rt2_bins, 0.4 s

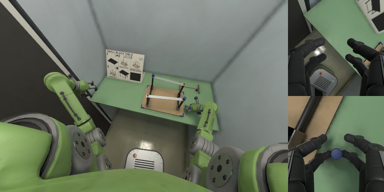R 560 -355 43, 47 16 -87, 33 -94 1, 32, tips 19 -24 146, 18 24 147, -18 17 145, -18 -16 145. L 465 426 301, 50 5 -87, 59 -75 30, 42, tips 19 29 147, 18 -29 147, -18 -28 147, -18 29 147. Base. Camera 104 8 832, 56 7 -83, 12 -99 0

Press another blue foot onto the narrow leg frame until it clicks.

0 140 135 196 129 128 110 191 128 128 128 128 128 128 128 128 128 128 128 128 128 128 128 128 128 128 170 128 128 128 128 128 128 128 128 128 128 128 128 128 128 128
